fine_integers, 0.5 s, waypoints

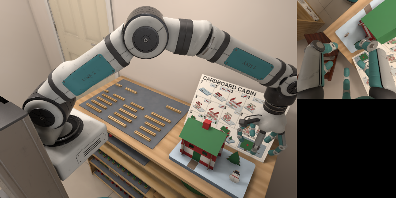R 430 -562 1052, 1 0 -100, 100 -8 1, 71, tips 0 -49 147, 46 -15 147, 24 33 147, -24 33 147, -46 -15 147. Base. Camera -161 -499 1577, 67 45 -59, 55 -84 -1
43042,-56207,105216,23096,21249,75,7136,0,-4896,14665,4646,-1520,14660,2424,3331,14683,-2383,3322,14671,-4648,-1520,14660,0,0,0

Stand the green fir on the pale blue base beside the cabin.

43042,-56232,105198,23095,21248,78,8169,0,-4909,14662,4668,-1532,14658,2924,3931,14683,-2848,3843,14652,-4669,-1531,14659,-16,-2,0
